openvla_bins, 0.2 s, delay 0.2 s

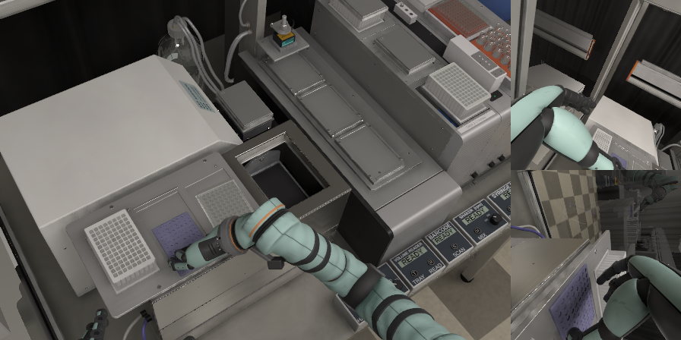R -117 145 1022, -38 1 93, -83 44 -34, 44, tips 13 1 101, 13 79 102, 5 37 62. L -116 169 584, 27 -47 84, 96 20 -20, 81, tips 13 10 103, 18 -89 104, 3 -89 105. Camera 1295, 5 -56 -83

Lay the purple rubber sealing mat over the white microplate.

128 130 130 128 128 128 141 128 128 128 128 128 128 128 128 128 128 128 128 128 128 128 255 128 128 128 128 128 128 128 128 128
